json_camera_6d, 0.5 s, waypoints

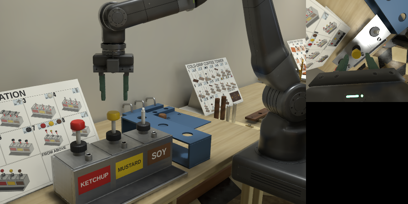R -112 -18 946, -1 96 28, 100 0 5, 52. Base. Camera 503, 1 -96 -28
{"arm": {"position": [-0.112, -0.018, 0.946], "rotation": [-0.052, -0.282, 0.958, 0.999, -0.002, 0.053], "gripper": 0.052}, "base": [0.000, 0.000, 0.000]}

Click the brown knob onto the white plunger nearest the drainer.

{"arm": {"position": [-0.059, -0.035, 1.129], "rotation": [-0.145, -0.278, 0.950, 0.989, -0.032, 0.142], "gripper": 0.055}, "base": [0.000, 0.000, 0.000]}
